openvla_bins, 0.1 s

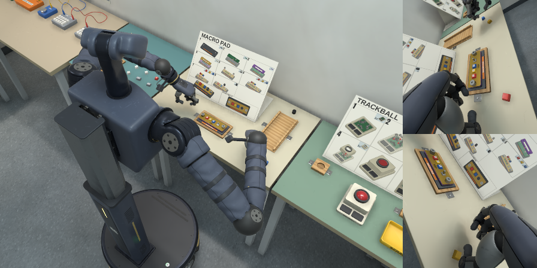R 200 62 1448, 1 62 78, 10 -78 62, 17, tips 17 25 106, 17 69 108, 7 44 74, -10 40 66, -22 39 59. L -68 -138 1589, 1 62 78, -97 -18 15, 17, tips 17 -24 106, 17 -69 107, 6 -43 74, -10 -40 66, -21 -39 59. Base. Camera 1236, -1 -62 -78

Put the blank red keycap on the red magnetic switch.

132 136 130 128 126 126 46 128 128 128 128 128 128 128 128 128 128 128 128 128 128 128 127 136 125 128 144 149 45 128 128 128 128 128 128 128 128 128 128 128 128 128 128 128 128 128 128
